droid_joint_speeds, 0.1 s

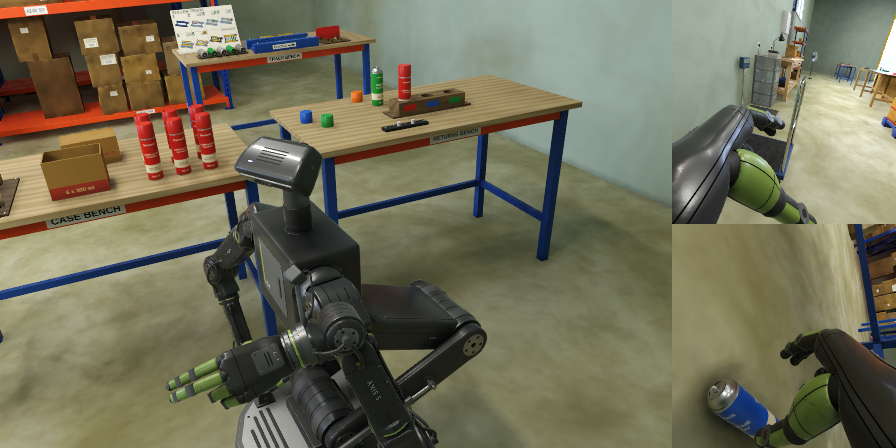R joints 27 43 -118 76 20 -72 145, 114 -434 137, -39 -22 -90, 49 -87 0, 84, tips 15 -3 124, 23 96 126, 6 97 125, -10 40 66, -22 39 60. L joints -1 63 70 129 89 -84 60, 335 395 893, 60 -56 -57, -80 -49 -36, 96, tips 15 12 123, 23 -106 124, 6 -106 125, -10 -40 66, -21 -39 59. Torso joints 50. Base. Camera 396 1064 1472, -36 -81 -46, -90 43 -6

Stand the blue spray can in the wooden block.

[0.09, 0.05, -0.10, 0.17, 0.02, -0.07, 0.06, 0.12, 0.000, 0.000, 0.000, 0.000, 0.000, 0.000, 0.000, 0.000, 0.000, 0.000, 0.000, 0.000, 0.000, 0.000, 0.000, -0.03, 0.09, 0.03, -0.04, 0.03, 0.02, 0.04, 0.00, 0.000, 0.000, 0.000, 0.000, 0.000, 0.000, 0.000, 0.000, 0.000, 0.000, 0.000, 0.000, 0.000, 0.000, 0.000, -0.090, 0.000, 0.000, 0.00]
